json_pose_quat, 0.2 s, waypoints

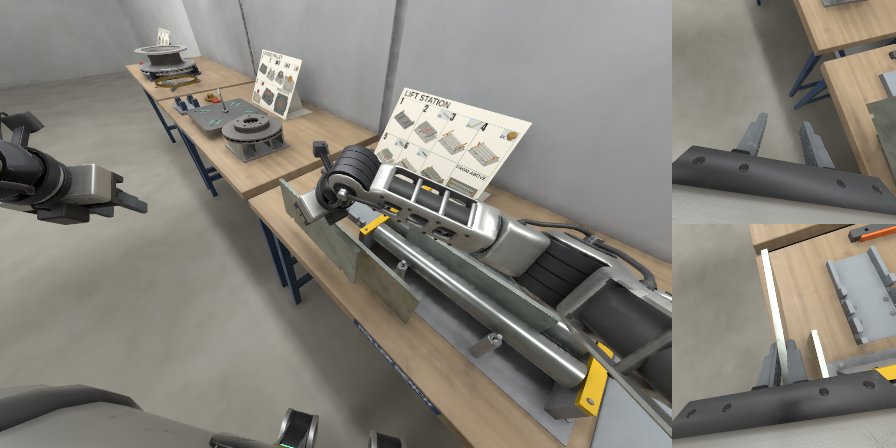R 471 139 155, 38 45 -81, 76 -65 0, 10. L 339 454 230, 50 21 -84, 38 -93 0, 46. Base. Head 11 46. Camera 120 16 502, 68 14 -72, 20 -98 0
{"right": {"position": [0.471, 0.139, 0.155], "rotation": [0.130, -0.863, -0.398, -0.281], "gripper": 0.010}, "left": {"position": [0.339, 0.454, 0.230], "rotation": [0.055, -0.941, -0.186, -0.278], "gripper": 0.046}, "base": [0.000, 0.000, 0.000], "head": [0.200, 0.801]}

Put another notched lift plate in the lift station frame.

{"right": {"position": [0.471, 0.139, 0.215], "rotation": [0.133, -0.861, -0.398, -0.287], "gripper": 0.000}, "left": {"position": [0.338, 0.454, 0.231]}}
